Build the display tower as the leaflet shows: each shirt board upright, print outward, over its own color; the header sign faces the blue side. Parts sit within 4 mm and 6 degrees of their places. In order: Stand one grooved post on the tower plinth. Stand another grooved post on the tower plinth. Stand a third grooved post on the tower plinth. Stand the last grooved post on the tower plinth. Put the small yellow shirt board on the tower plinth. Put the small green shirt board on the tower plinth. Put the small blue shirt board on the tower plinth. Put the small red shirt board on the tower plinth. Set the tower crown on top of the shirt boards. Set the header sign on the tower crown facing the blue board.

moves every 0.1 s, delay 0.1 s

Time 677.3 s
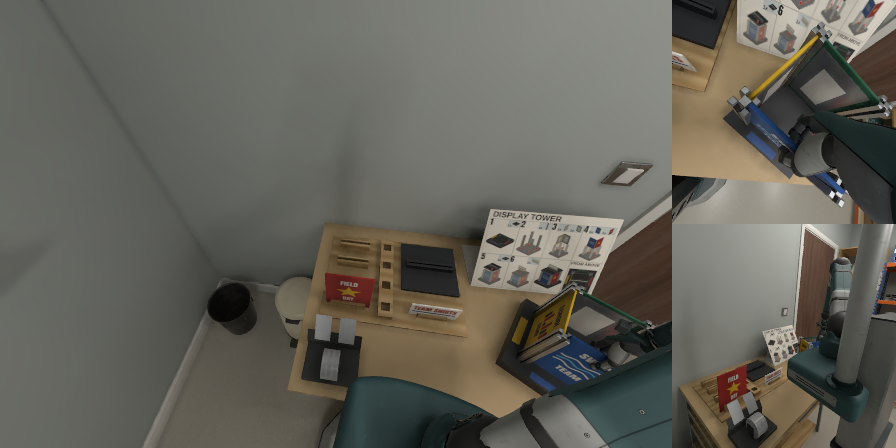C550 R654682289462580453549561562000t520562613i523571591m505574597e608558271 E518550

R500509500
hold
R500501501
hold
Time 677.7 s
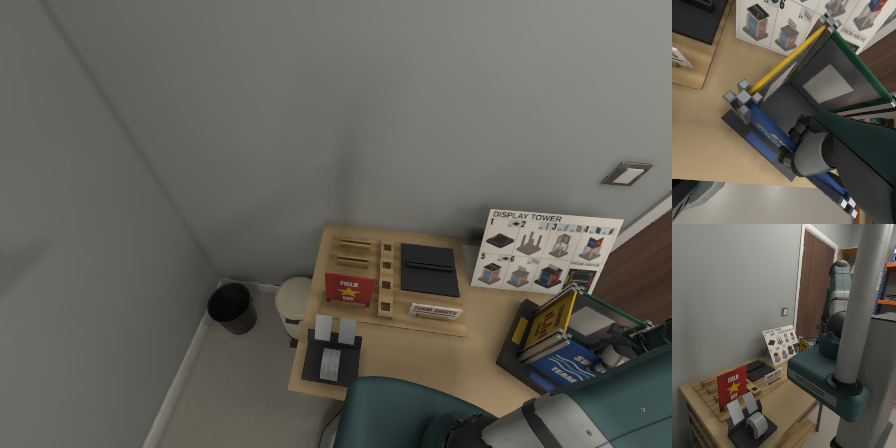C550 R654685289462580453550560562000t520562613i523571591m505574597e609559272 E518550

hold
Rt502489507i500499500m500499500
Rt501485508
Rt502484508
Rt503483506i500501500m500501500
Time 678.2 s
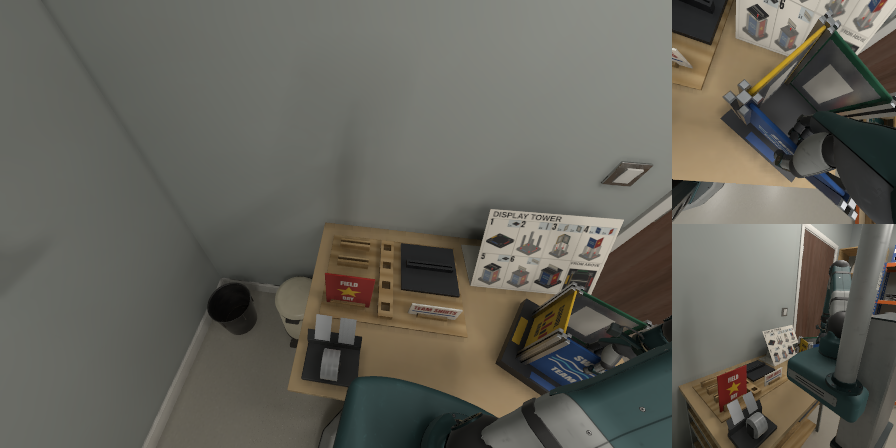C550 R654686289462580453550560562007t521549621i523570591m505573597e609559272 E518550

Rt501485505
Rt497492502
Rt494495501
Rt494495501
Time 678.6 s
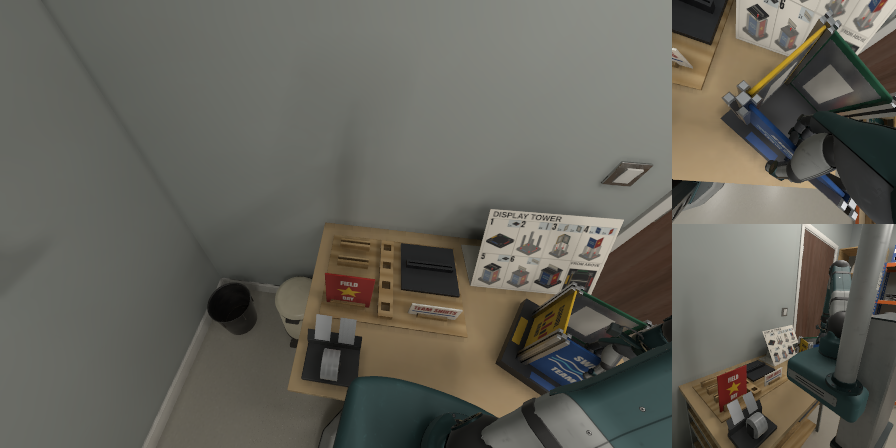C550 R654686289462580453550560562020t520537625i523571591m505574597e609559272 E518550

Rt497495500
Rt497496500
hold
Rt499501499
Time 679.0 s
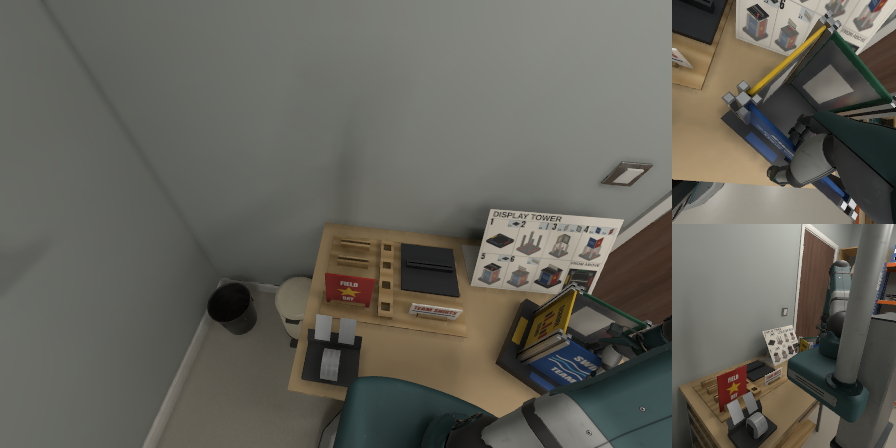C550 R654686289462580453550560562025t515532625i523571591m505574597e609559272 E518550

R500499500t500503499
R501495501t500502500
R502488502t500501500
R501476501
R499465501
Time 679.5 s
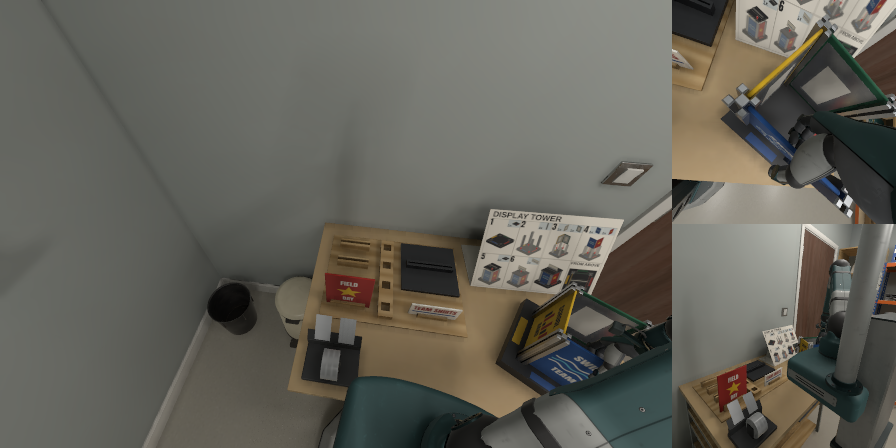C550 R654682290463580453550560562023t515534624i523571591m505574597e606557271 E518550

R494454502500499500500
R485450506
R467465513500497501500
R451485520500495501500
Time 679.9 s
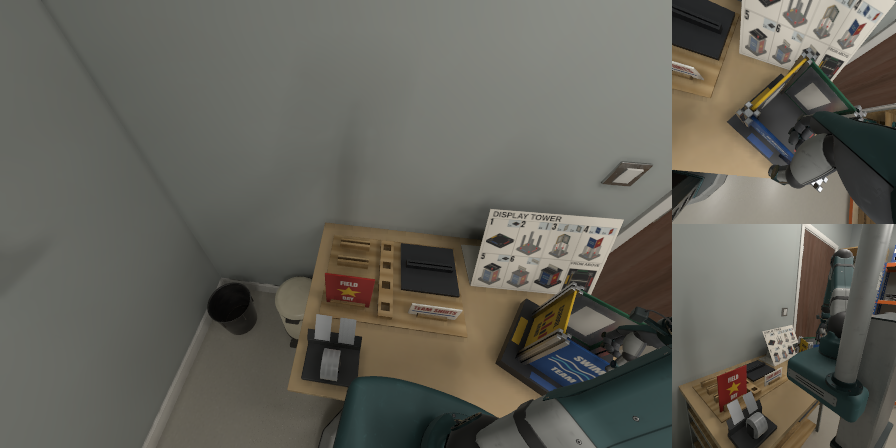C550 R650664292464580453550559563023t515534624i523571591m505574597e594546269 E518550

R442497524500494501500
R441501525500494500500
R440502524500494500500
R440503524500494501500
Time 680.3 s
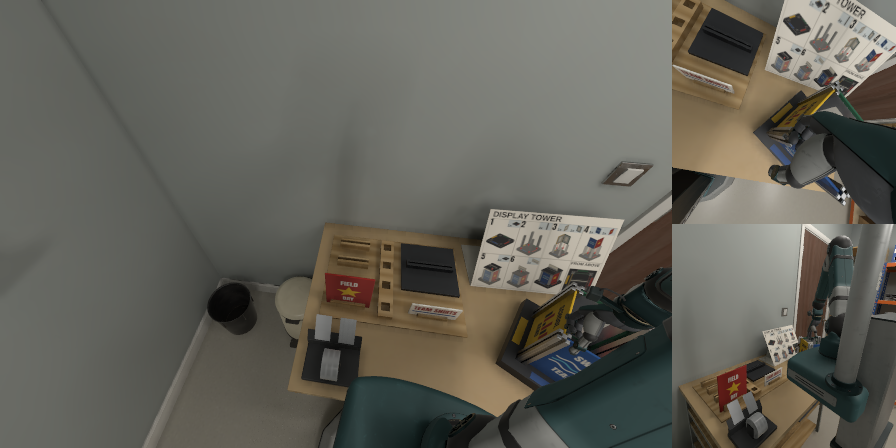C550 R626662301468580450543560568023t515534624i523571591m505574597e580540270 E518550

R440503524499494501500
R441503524500494501500
R441502524500494500500
R440502524500495500500
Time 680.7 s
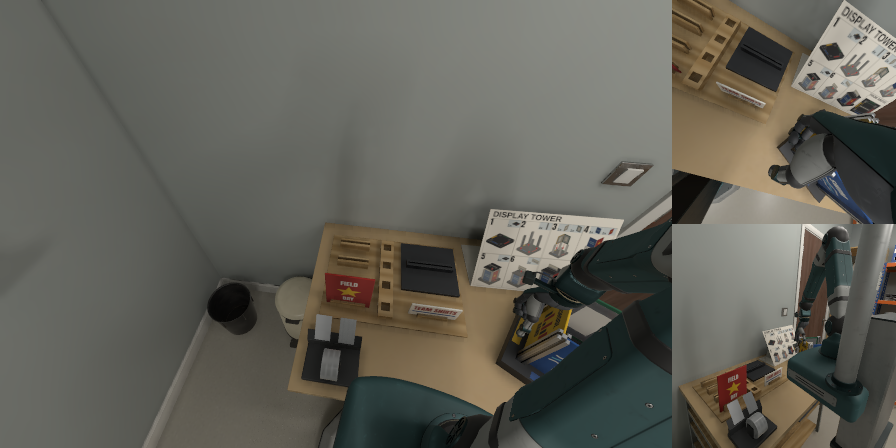C550 R602663311473580447537560571023t515534624i523571591m505574597e569537273 E518550

R440502524500495500500
R440503525500494500500
R440503525500494500500
R440503524500494500500
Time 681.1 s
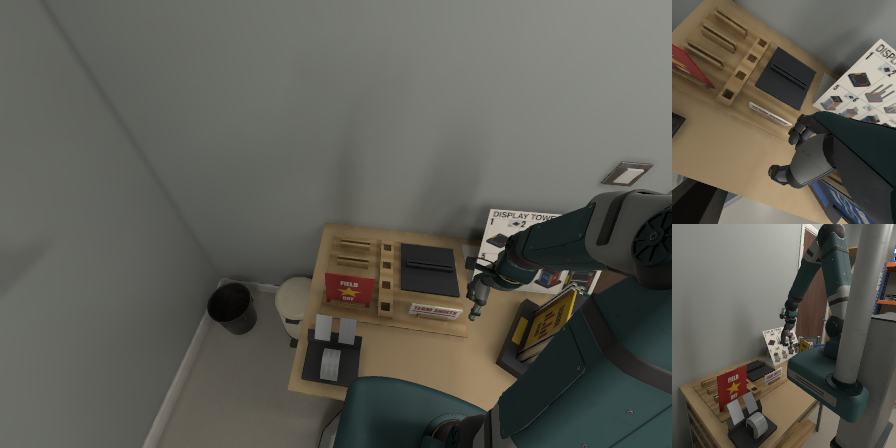C550 R577664321478580444530560574023t515534624i523571591m505574597e560536276 E518550

R440502524500494500500
R440502525500495500500
R440503525500495500500
R440503525500494500500
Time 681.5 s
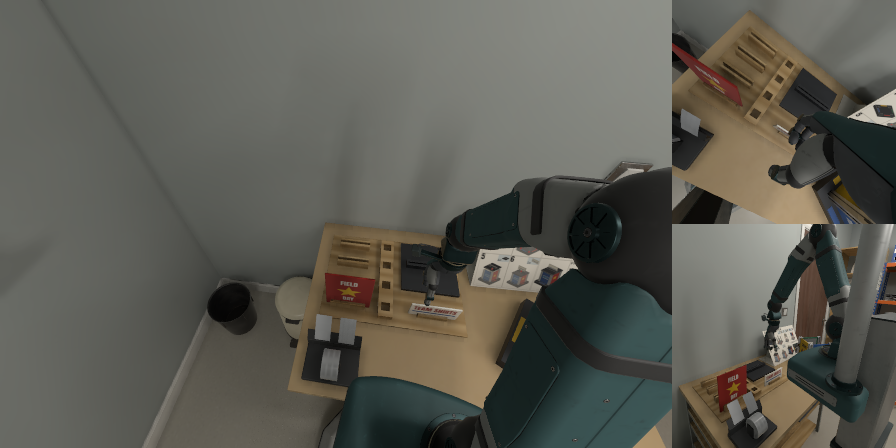C550 R552664331482580442523560576023t515534624i523571591m505574597e552538282 E518550

R440502525501494500500
R441502525501495500500
R441504524501495500500
R443508523500495500500
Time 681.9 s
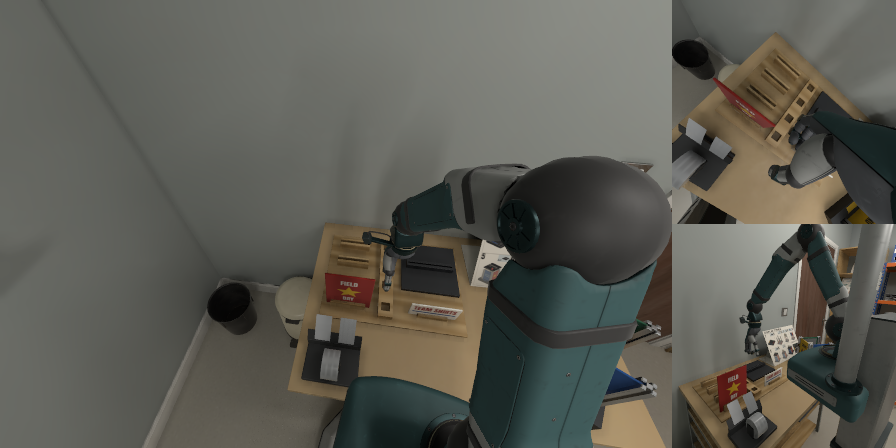C550 R527665341488580441517560578023t515534624i523571591m505574597e541542290 E518550

R454515519500496500500
R468522514501497500500
R483521507
R494516503
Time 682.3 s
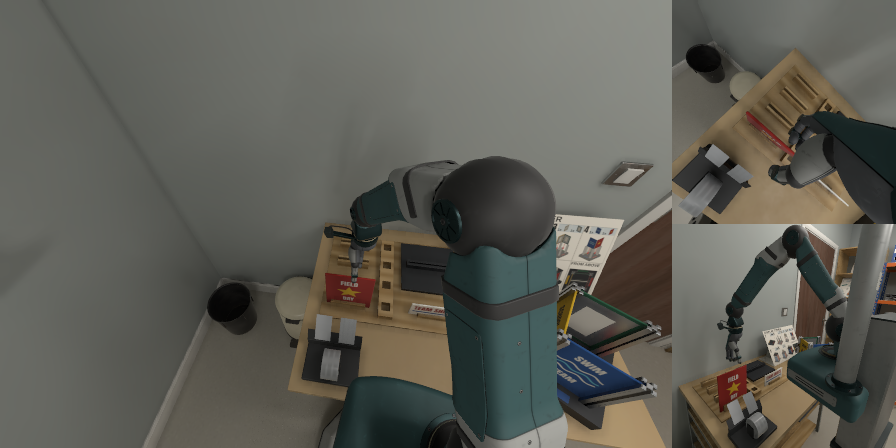C550 R510672348491580440512561579023t515534624i523571591m505574597e534549298 E518550

R499509501
hold
hold
hold
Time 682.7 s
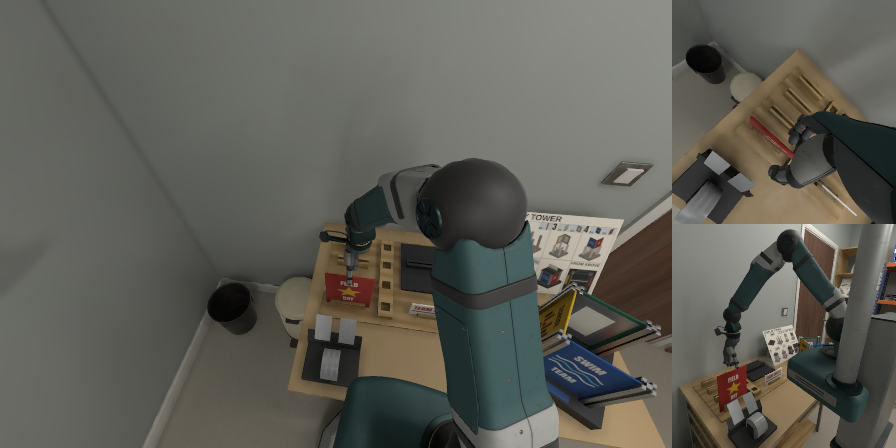C550 R509675348491580441512560579023t515534624i523571591m505574597e533550300 E518550

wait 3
R501504500500499500500
R502509500
R503516500
R503521500
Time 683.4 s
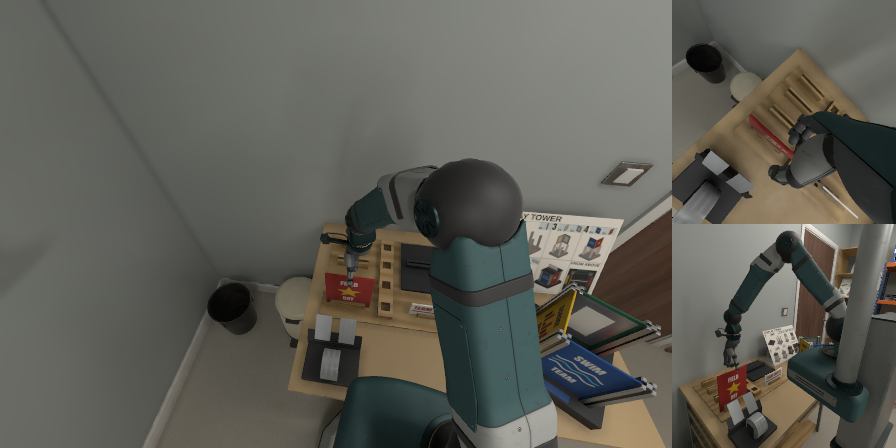C550 R510679348491580440511560579023t515534624i523571591m505574597e533552302 E518550

R502524500
R501524500
R500522500
R500519500
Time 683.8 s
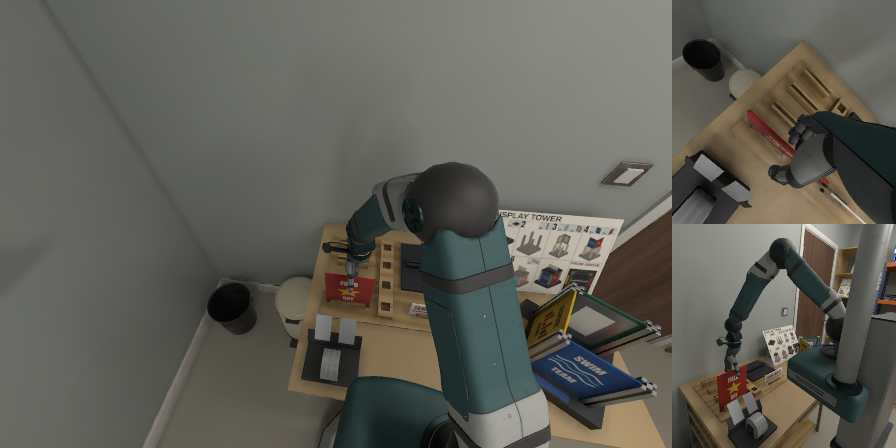C550 R510689348492580440511560579023t515534624i523571591m505574597e531558307 E518550

R500515498
R500510497
R500505498
hold
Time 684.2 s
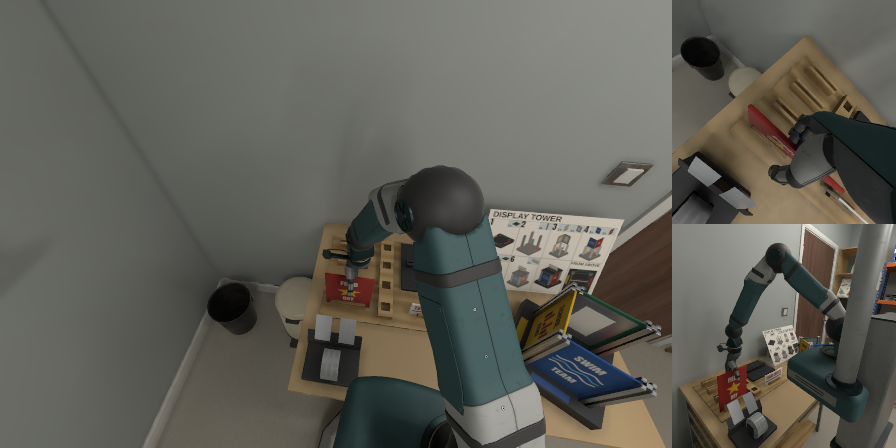C550 R510693348491580440511560579023t515534624i523571591m505574597e530560309 E518550

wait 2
Rt502513497
Rt502516494
Rt502516494
Rt503515493
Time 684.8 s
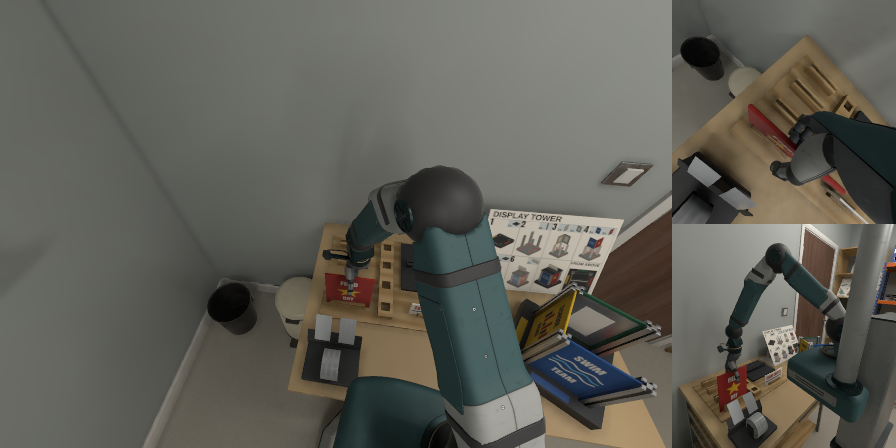C550 R510693348491580441511560579011t517546621i523571591m505574597e530560309 E518550

Rt503514492
Rt503513492
Rt503512492
Rt503512492
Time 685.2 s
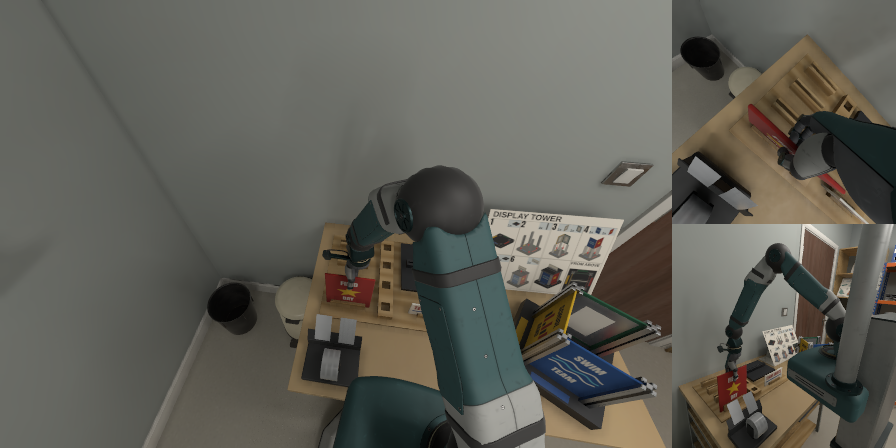C550 R510693348491580441511560579000t520561613i523571591m505574597e530560309 E518550

hold
Rt502510493i500499500
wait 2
R500494500
R500487500
R500474500
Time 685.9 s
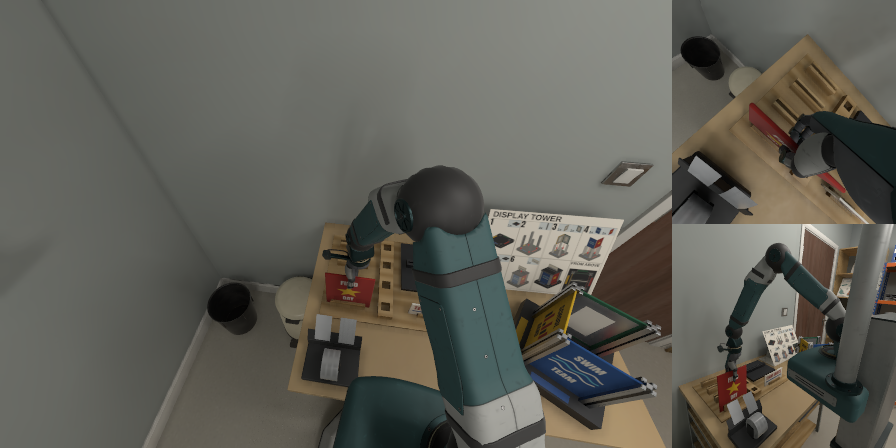C550 R510692347492580440511560579000t520563613i523572591m505575596e531559308 E518550

R501464500
R506458499500499500500
R513457496500498500500
R530462490500495500500
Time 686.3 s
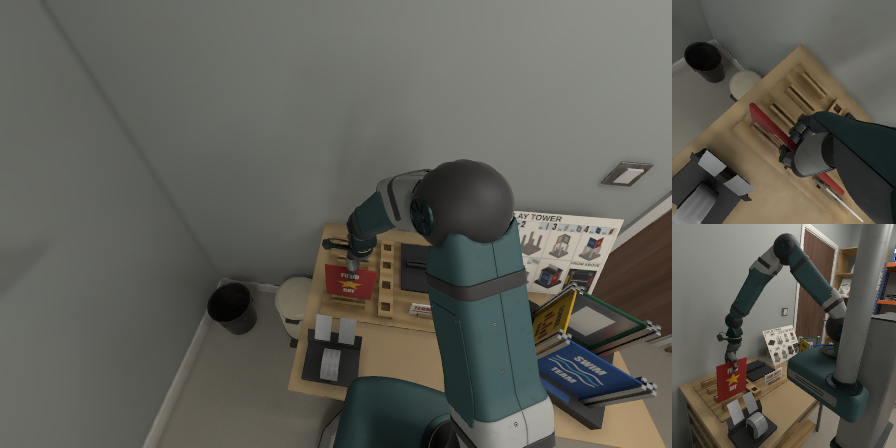C550 R512677347492580441510560579000t520563612i523572591m505575596e535549298 E518550

R546470485499491500500
R557475482499489500500
R561477482499488500500
R561478481499488500500
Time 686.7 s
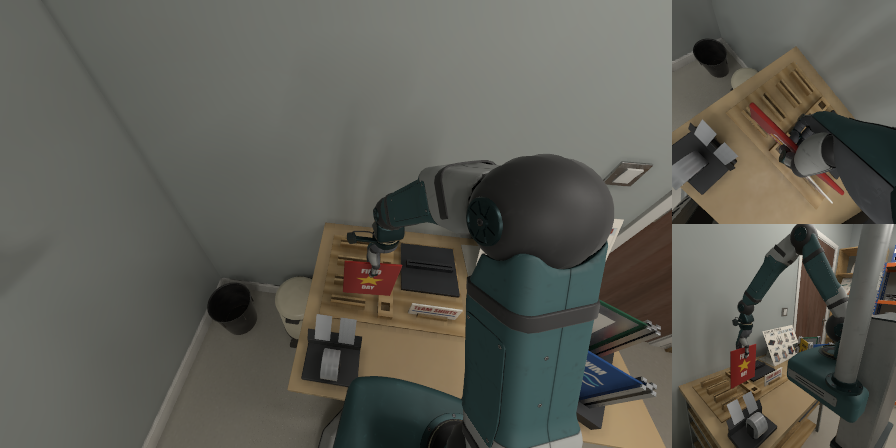C550 R532664341499580440501560580000t520563612i523572591m505575596e545540287 E518550

R561479480499488500500
R561479481500487500500
R561479481500487500500
R561479481499488500500
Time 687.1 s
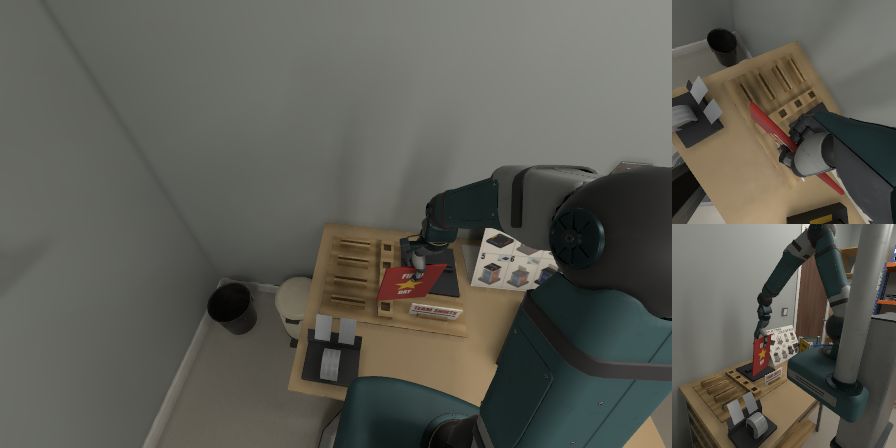C550 R558655333510580441487560579000t520563612i523572591m505575596e554536275 E518550

R562478481499488500500
R562478482499488500500
R561478482500487500500
R561478482500487500500
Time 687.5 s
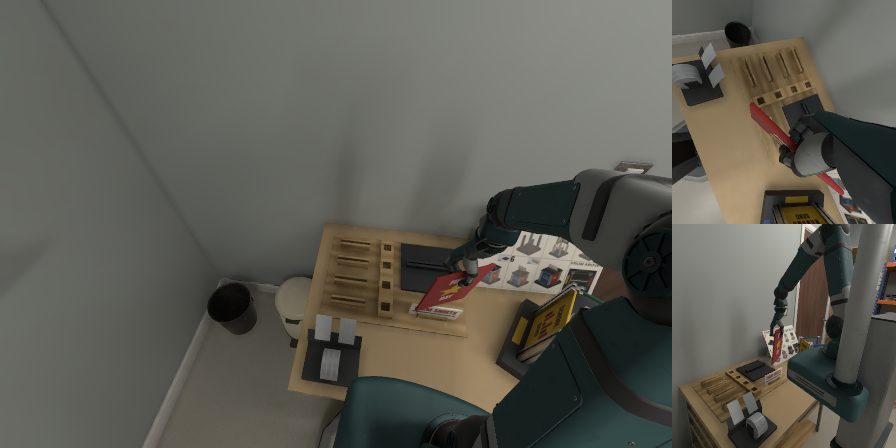C550 R584646325520580443474560576000t520563612i523572591m505575596e558534267 E518550

R561479482500488500500
R562479483500488500500
R563479483500488500500
R563481482500488500500
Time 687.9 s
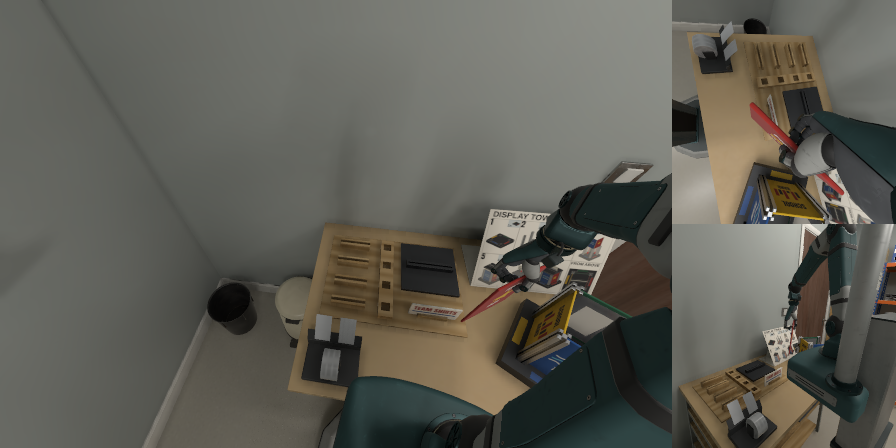C550 R610637318530580448461560570000t520563612i523572591m505575596e563534265 E518550

R563484481500489500500
R563487481500490500500
R564489481500490500500
R564492481500491500500
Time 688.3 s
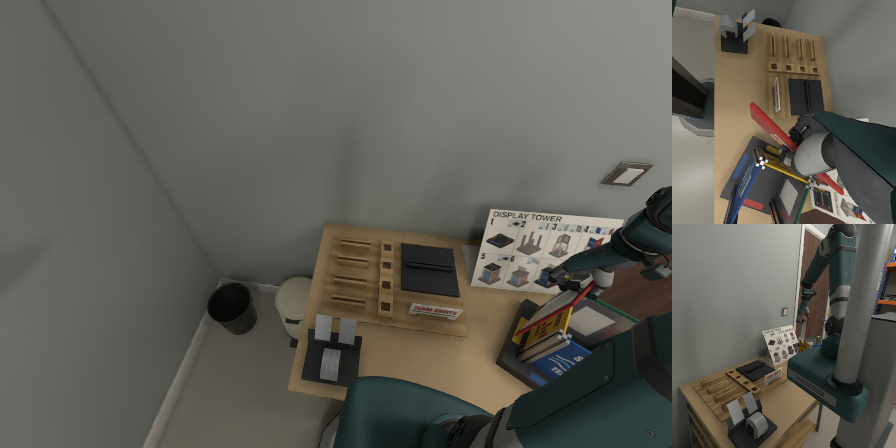C550 R636630310537580453451560563000t520563612i523572591m505575596e573536267 E518550

R564494481500492500500
R564497481500493500500
R564500481500493500500
R564503481500494499500
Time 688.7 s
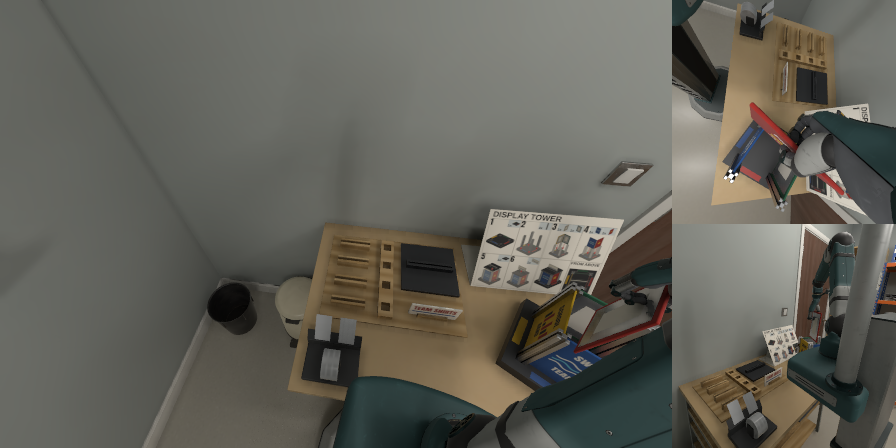C550 R663628302542580457444560557000t520563612i523572591m505575596e588543269 E518550

R563504481501494499500
R555505483500495499500
R545505486500496499500
R531503491500497499500
